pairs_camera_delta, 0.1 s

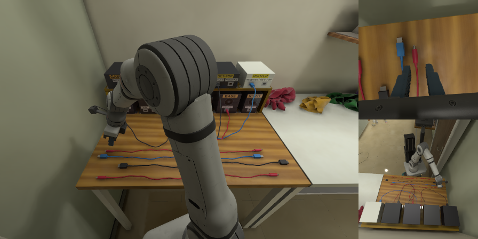R -297 93 662, -37 70 61, 1 -65 76, 24. Base. Head -21 41. Camera 1359, 0 -76 -66

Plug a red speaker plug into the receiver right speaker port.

position x=-6 y=+6 z=+1 rotation rx=+0.2 ry=-0.9 rz=-0.2 | base forward=+0 left=+0 turn_left=+0.0
